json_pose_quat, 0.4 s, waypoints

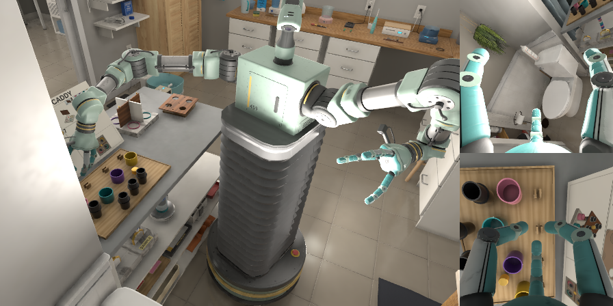R 635 -383 117, 36 3 -93, -23 -97 -12, 30, tips 0 -23 147, 20 12 147, -20 12 147. L 198 397 320, 85 -48 -21, -53 -80 -29, 142, tips 0 82 147, 71 -41 147, -71 -41 147. Base. Camera 939 545 897, -60 -50 -63, -66 75 5
{"right": {"position": [0.635, -0.383, 0.117], "rotation": [0.040, -0.975, 0.123, -0.178], "gripper": 0.030, "thumb": [0.000, -0.023, 0.147], "index": [0.020, 0.012, 0.147], "middle": [-0.020, 0.012, 0.147]}, "left": {"position": [0.198, 0.397, 0.320], "rotation": [0.069, 0.714, -0.309, 0.625], "gripper": 0.142, "thumb": [0.000, 0.082, 0.147], "index": [0.071, -0.041, 0.147], "middle": [-0.071, -0.041, 0.147]}, "base": [0.000, 0.000, 0.000]}

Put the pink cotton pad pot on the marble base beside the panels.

{"right": {"position": [0.698, -0.337, 0.070], "rotation": [-0.002, -0.982, 0.011, -0.191], "gripper": 0.029, "thumb": [0.000, -0.024, 0.147], "middle": [-0.020, 0.012, 0.146]}, "left": {"rotation": [0.069, 0.713, -0.309, 0.626]}}
